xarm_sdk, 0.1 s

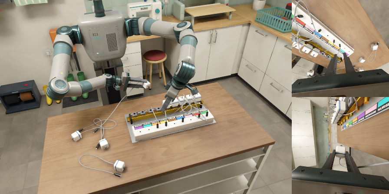R 328 202 120, 8 95 -29, -17 -27 -95, 39. L 713 211 221, -24 -29 -93, 76 -65 1, 26. Base. Camera 1502 -71 949, -77 18 -62, 27 96 -5
right.set_servo_cartesian([327.7, 202.0, 119.7, -106.8, 7.9, -7.3])
right.set_gripper_position(259)
left.set_servo_cartesian([713.5, 210.9, 220.9, 179.7, 22.0, 49.6])
left.set_gripper_position(170)
base.move(0.0, 0.0, 0.0)

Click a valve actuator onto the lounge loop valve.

right.set_servo_cartesian([332.3, 245.8, 136.0, -108.5, 18.9, -13.5])
right.set_gripper_position(192)
left.set_servo_cartesian([713.2, 211.2, 220.9, 179.7, 22.0, 49.6])
